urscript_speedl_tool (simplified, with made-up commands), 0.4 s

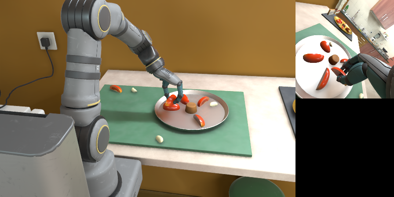R 56 505 843, 0 100 0, 87 0 -49, 14, tips 13 25 105, 18 52 106, 4 52 106. Base. Camera 1461, -3 51 86, 100 5 0

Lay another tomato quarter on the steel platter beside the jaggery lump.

speedl(in_tool([-0.044, 0.066, 0.075, -0.01, -0.02, 0.32]), a=5)
rq_move(254)
set_thumb([0.000, 0.000, 0.000])
set_index([0.000, 0.000, 0.000])
set_middle([0.000, 0.000, 0.000])
set_base([0.000, 0.000, 0.000])
